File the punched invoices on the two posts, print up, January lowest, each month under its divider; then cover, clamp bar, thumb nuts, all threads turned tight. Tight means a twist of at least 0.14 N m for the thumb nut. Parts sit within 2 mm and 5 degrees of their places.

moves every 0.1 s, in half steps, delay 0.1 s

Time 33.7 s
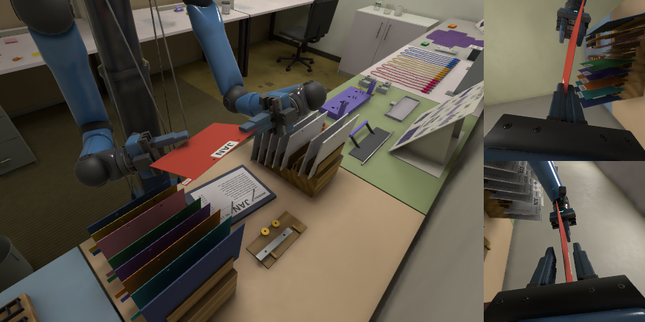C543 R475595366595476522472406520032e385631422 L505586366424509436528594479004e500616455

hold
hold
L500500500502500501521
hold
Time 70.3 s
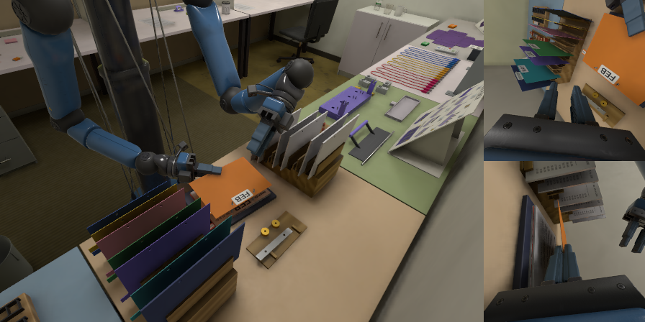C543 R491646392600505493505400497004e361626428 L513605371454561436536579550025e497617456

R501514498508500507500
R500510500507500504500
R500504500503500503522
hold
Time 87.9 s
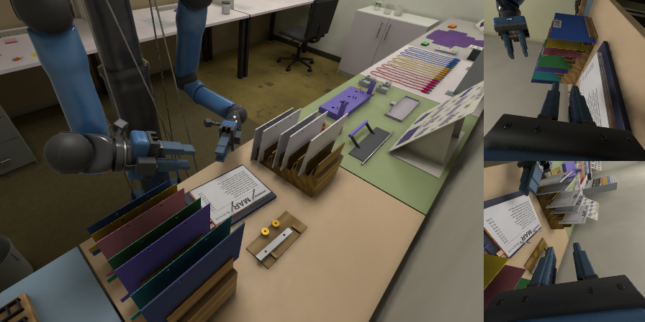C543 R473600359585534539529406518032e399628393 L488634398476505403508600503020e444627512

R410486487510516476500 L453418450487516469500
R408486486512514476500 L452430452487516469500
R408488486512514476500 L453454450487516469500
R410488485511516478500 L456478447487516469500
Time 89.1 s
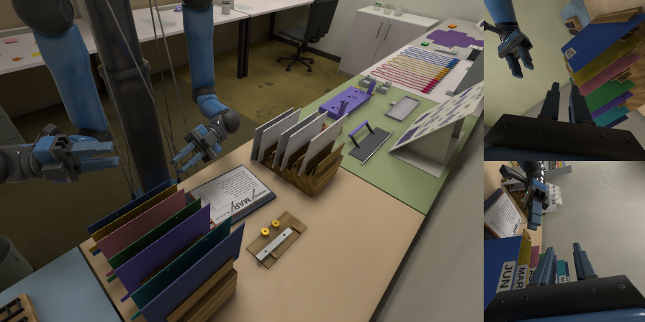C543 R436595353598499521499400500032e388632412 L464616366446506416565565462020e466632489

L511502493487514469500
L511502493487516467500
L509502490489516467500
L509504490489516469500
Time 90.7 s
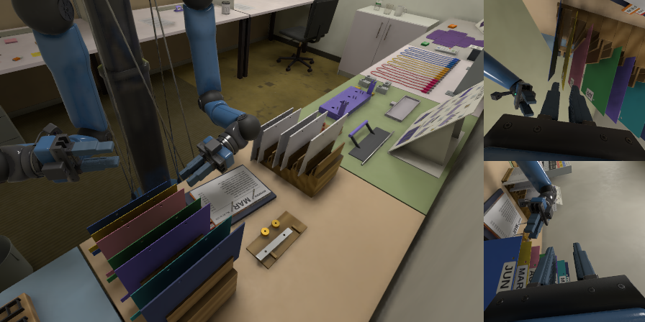C543 R436595354598500521499400500032e388632412 L469623361432526431572506431020e475628471

L465514466
L454518454
L460514460
L476508476
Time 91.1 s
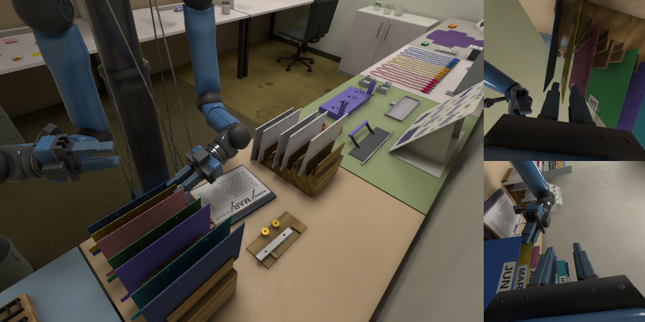C543 R436595354598500521499400500032e388632412 L461626353432526432572506431020e475628467

R500500500 L490502491
L498500499
hold
L500500500500500500480
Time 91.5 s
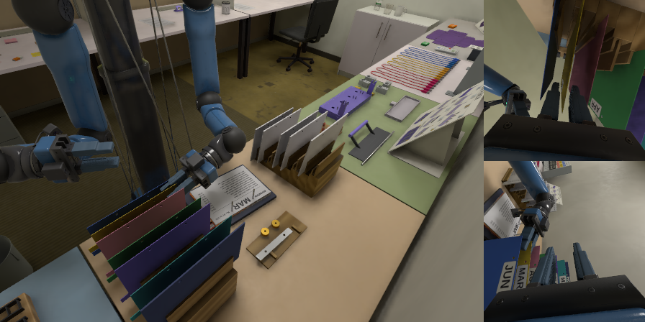C543 R436595354598500521499400500032e388632412 L459627351432526432572506431020e474627465

hold
hold
hold
hold
hold
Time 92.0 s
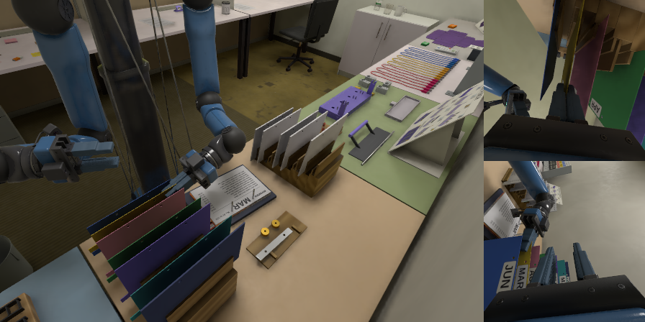C543 R436595354598499521499400500032e388632412 L459627351432526432572506431005e474627465

hold
hold
L502488501
L506474502
L509446505
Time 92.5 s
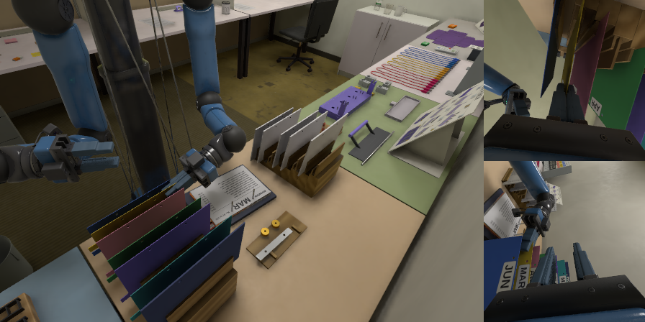C543 R436595354598500521499400500032e388632412 L460625351432526432572506431004e474627465

L512420508
L516404509
L516400509
L516404509
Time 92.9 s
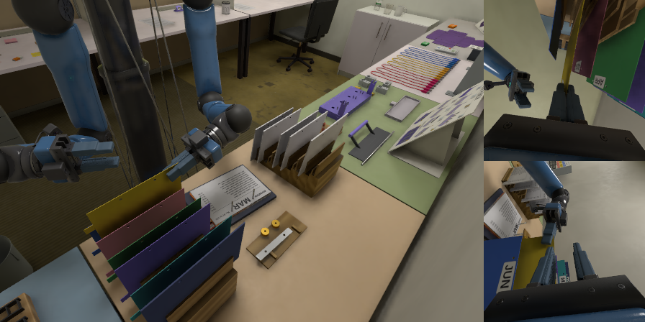C543 R436595354598499521499400500032e388632412 L463607353432526431572506431004e476626462

L520414508503500505500
L528440511508498513500
L538468512516498522500
L548484515521498525500
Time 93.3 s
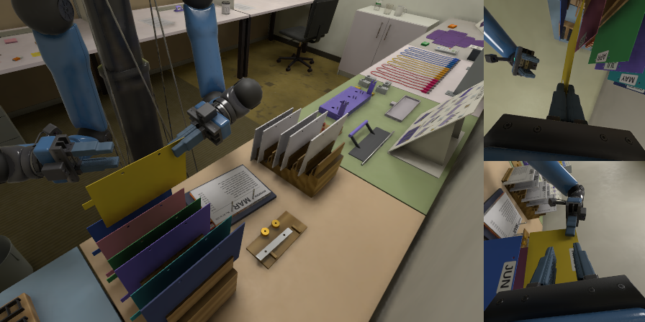C543 R436595354598499521499400500032e388632412 L469591355431525432572518433004e482622455

L552490516523496526500
L554494515523496528500
L554494515523496528500
L553494517525496529500
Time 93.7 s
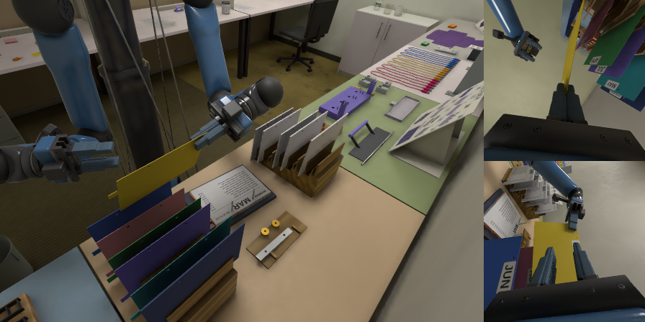C543 R436595354598500521499400500032e388632412 L480589358428522434568541439004e487620454

R504500501 L553492517525496529500
R519502508497500495500 L554492515523496528500
R535504515491500489500 L554492515523496528500
R560506523485502481500 L553494517523496528500
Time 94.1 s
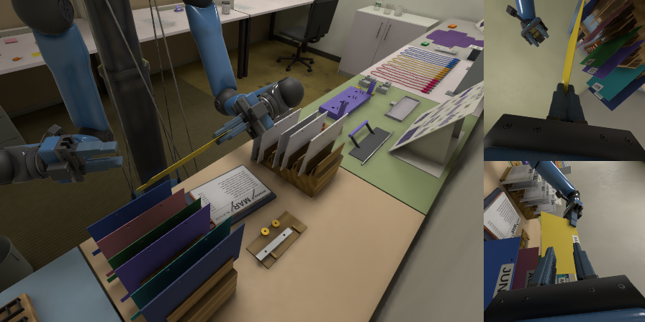C543 R439596355598497521497400502032e388632413 L492588362426518436558565451004e493618454

R579510529481502473500 L554492515523496528500
R582510532479502473500 L548492513523496528500
R573510529482502476500 L540494512525496529500
R547506519488502484500 L525496508523496526500
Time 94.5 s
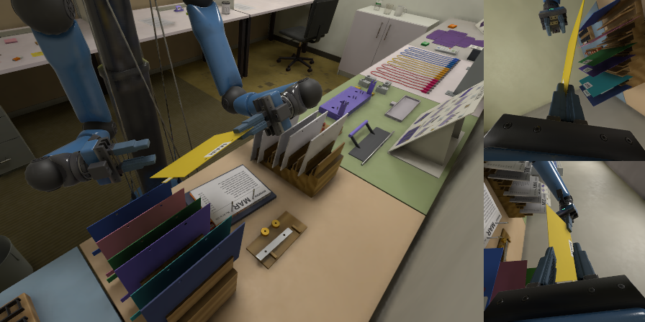C543 R456598361596482521478404516032e388631423 L503586365424513436543584466004e499616455

R522504509494502492500 L510498501522496524500
R508502502497500495500 L500498500515498519500
L498498499509500511500
R500498500500500500500
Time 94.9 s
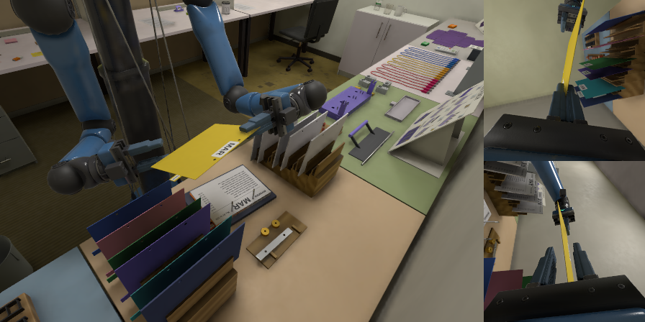C543 R461599363595476522472406520032e386631426 L505586366424509436529593479004e501616455

hold
hold
R511496504
R525492508
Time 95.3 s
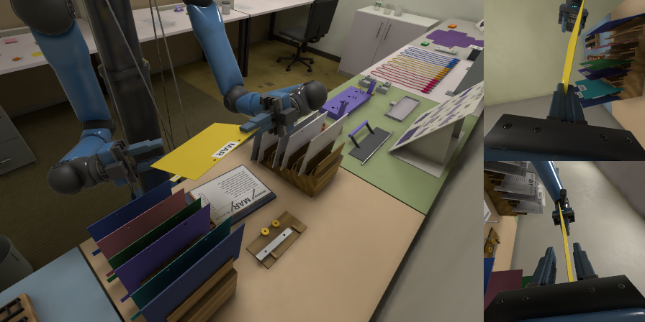C543 R462598363595477522472406520032e386631425 L505586366423509436528594480004e501616455

R549488511501500498500
R567484514 L499500502499500502500
R557486513
R533492508
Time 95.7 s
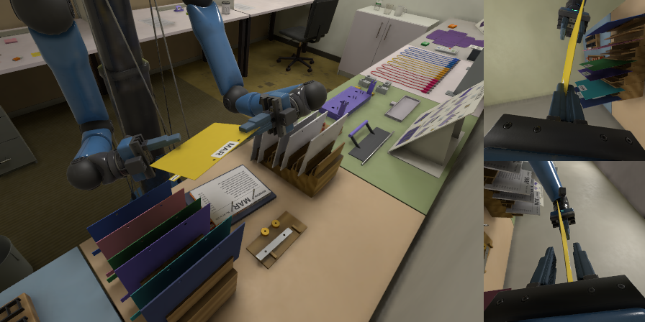C543 R473596366594476522471406520032e385631423 L505586366423509436528594480004e501616455

R514496502 L500498500
hold
hold
R500500500500500500468
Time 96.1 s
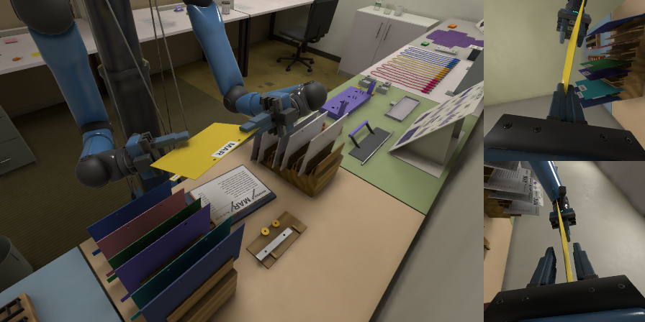C543 R475595366595476522471406520032e385631422 L505586366423509436528594480004e501616455

hold
hold
hold
hold
hold
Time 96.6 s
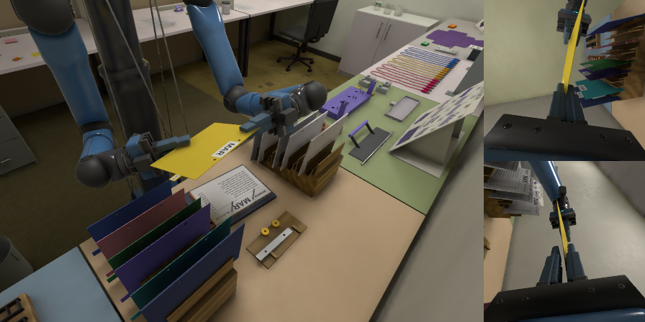C543 R476595366595476522471406520007e385631422 L505586366423509436528594480004e501616455

hold
hold
L500500500500500500521
hold
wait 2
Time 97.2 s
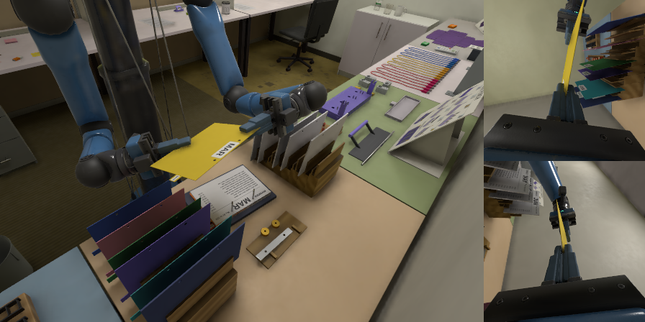C543 R476595366595476522472406520004e385631422 L505586366423509436528594480011e501616455

hold
hold
L501498503
L514494509
L531492516
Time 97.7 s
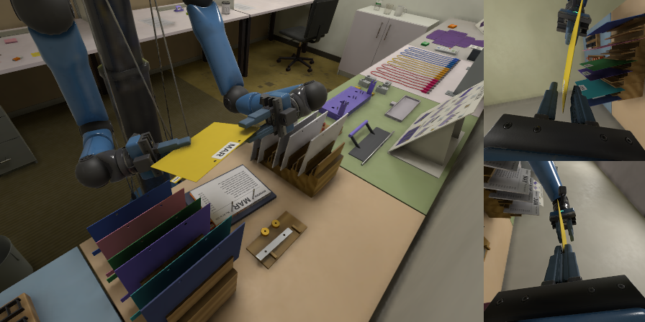C543 R476595366595476522471406520004e385631422 L506586366423509436528594480025e501616455

R499500504 L551488526
R496502505 L559484531
R485508514503504503500 L543488524
R475516526508508509500 L517494512
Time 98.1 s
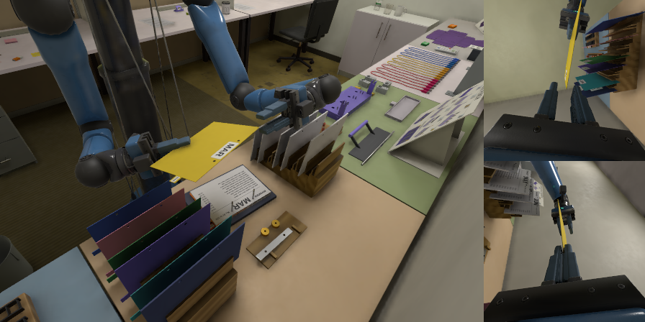C543 R475596367595476521472406520004e385631423 L517583372423509436528594480025e506613456

R478522537514514515500
R489524549517518520500 L498500499503498499500
R518520558518520522500 L496506499507496498500
R544516562519520520500 L496514499511492497500
